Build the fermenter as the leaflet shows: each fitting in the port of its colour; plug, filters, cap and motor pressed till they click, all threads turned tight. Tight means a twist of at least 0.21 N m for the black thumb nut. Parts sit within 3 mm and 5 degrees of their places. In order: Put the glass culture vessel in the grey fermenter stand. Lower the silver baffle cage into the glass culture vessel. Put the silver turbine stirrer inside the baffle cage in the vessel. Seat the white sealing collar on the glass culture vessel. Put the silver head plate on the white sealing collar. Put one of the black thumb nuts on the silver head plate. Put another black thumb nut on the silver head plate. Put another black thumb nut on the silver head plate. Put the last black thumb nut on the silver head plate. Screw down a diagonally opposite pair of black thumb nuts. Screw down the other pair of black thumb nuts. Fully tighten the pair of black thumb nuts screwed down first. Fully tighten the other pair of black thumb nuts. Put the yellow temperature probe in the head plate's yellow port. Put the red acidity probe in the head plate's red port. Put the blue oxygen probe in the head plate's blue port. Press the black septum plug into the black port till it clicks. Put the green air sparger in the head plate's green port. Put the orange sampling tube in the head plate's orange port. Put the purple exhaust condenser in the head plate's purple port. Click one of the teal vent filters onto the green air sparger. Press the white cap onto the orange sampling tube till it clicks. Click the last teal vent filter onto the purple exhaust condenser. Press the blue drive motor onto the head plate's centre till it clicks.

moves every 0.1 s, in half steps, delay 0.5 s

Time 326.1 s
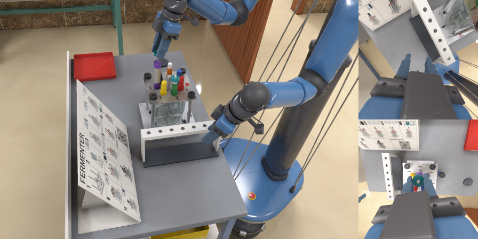C546 R493657476472595487457500590029e564641527 L537685411462590519544500590040e620656447

hold
R500500500
hold
R500500500
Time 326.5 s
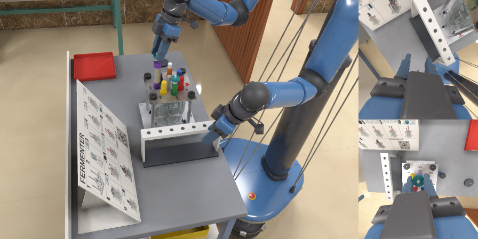C546 R493661476473595487457500590029e565642528 L537685411462590519544500590040e620656447

R500506500
R500510500
R502512501
R502516501
R501518503
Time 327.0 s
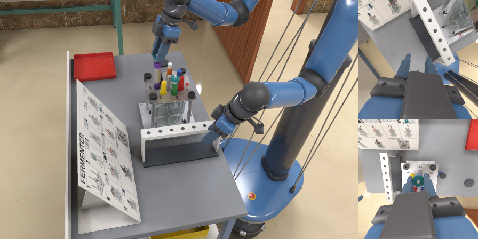C546 R493661476472595487457500590029e565642528 L537685411462590519544500590040e620656447

R499520502
hold
R500520500
hold
